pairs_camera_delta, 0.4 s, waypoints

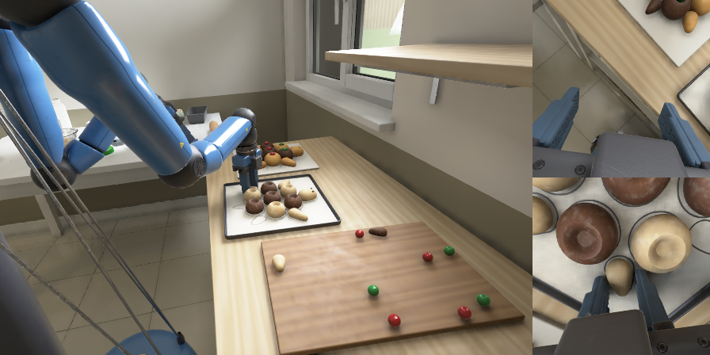R -53 32 970, 7 90 43, -54 39 -74, 34. L -293 -141 1009, 40 58 71, 74 24 -62, 94. Base. Camera 459, -6 -90 -43

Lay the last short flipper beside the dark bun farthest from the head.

R: position x=-2 y=-27 z=-13 rotation rx=+0.1 ry=+0.0 rz=+0.0 | L: position x=+0 y=+0 z=+0 | base forward=+0 left=+0 turn_left=+0.0
